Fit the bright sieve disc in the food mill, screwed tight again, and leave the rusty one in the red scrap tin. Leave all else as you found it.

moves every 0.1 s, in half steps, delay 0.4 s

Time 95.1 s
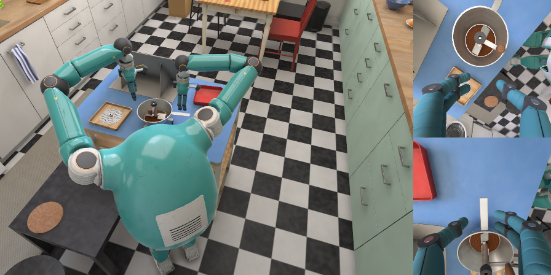C549 R479718494500600500490500401045t500466645i512528646m488528646e553661494 L422698491499600500522500402045t500534646i512472646m488472646e366652440

L533516512500530500500
L513508506500514500500
L504502501
hold
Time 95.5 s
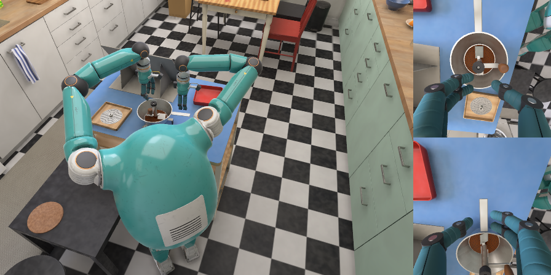C549 R479718494500600500490500401033t500474645i512524646m488524646e553661493 L437705497500600500477500403033t500526644i512476646m488476646e379658448

hold
R500508500t500502500i500499500m500499500 L498508500t500497500i500501500m500501500
R500516500t500510498i500493499m500493499 L496516501500502500500t500493498i500505499m500505499
R499528496500502500500t500504500i500497500m500497500 L494530501t500497499i500502500m500502500
R499536494t500511497i500491498m500491498 L494540501500502500500t500501500i500500501m500500501
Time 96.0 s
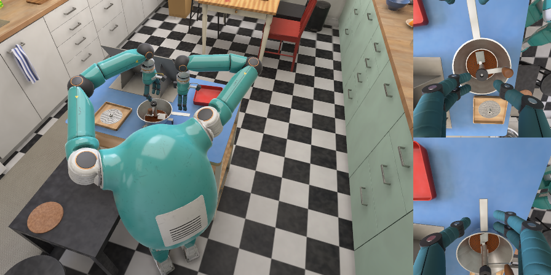C549 R479718494500600500490500401040t500471645i512528646m488528646e553661493 L440707498500600500468500405039t500529646i512473646m488473646e384659450

R499542496500502500500t500496501i500502501m500502501 L494542501i500498501m500498501
R497544496 L496538501i500499500m500499500
R499540496 L498526500
R500532498 L500514500
